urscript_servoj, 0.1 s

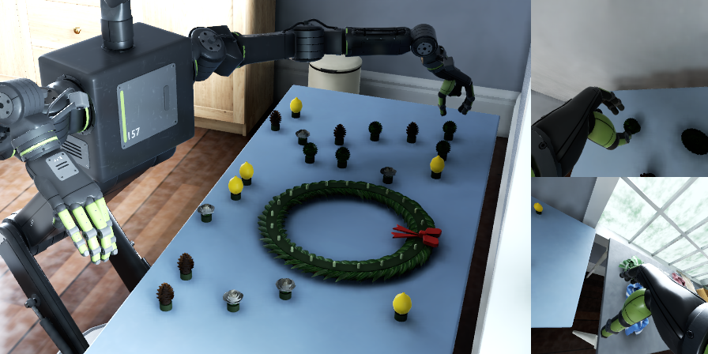R joints 76 89 -39 115 -91 91 -154, 381 -410 1076, 0 0 -100, 100 0 0, 96, tips 15 -12 123, 21 106 124, 4 106 125, -13 107 122, -28 104 102. L joints 50 77 -38 46 61 -59 26, 413 788 868, 1 -2 -100, -54 -84 1, 42, tips 15 -18 124, 24 -75 125, 6 -75 125, -10 -40 66, -21 -39 59. Torso joints 337. Base. Camera 1235 -1046 1775, -54 68 -50, 78 63 2
servoj([1.3253, 1.5537, -0.6767, 2.0143, -1.5808, 1.5811, -2.6881]) # right
rq_move(0) # right
set_thumb([0.015, -0.012, 0.123]) # right
set_index([0.021, 0.106, 0.124]) # right
set_middle([0.004, 0.106, 0.125]) # right
set_ring([-0.013, 0.107, 0.122]) # right
set_little([-0.028, 0.104, 0.102]) # right
servoj([0.8696, 1.3454, -0.6656, 0.8035, 1.0681, -1.0290, 0.4549]) # left
rq_move(145) # left
set_thumb([0.015, -0.018, 0.124]) # left
set_index([0.024, -0.075, 0.125]) # left
set_middle([0.006, -0.075, 0.125]) # left
set_ring([-0.010, -0.040, 0.066]) # left
set_little([-0.021, -0.039, 0.059]) # left
set_torso([0.337])
set_base([0.000, 0.000, 0.0000])

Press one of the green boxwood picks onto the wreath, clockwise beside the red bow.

servoj([0.8140, 1.3367, -0.6667, 0.7835, 1.0958, -0.9736, 0.4563]) # left
rq_move(152) # left
set_thumb([0.015, -0.022, 0.124]) # left
set_index([0.024, -0.074, 0.125]) # left
set_middle([0.006, -0.073, 0.125]) # left
set_base([0.000, 0.000, -0.0003])
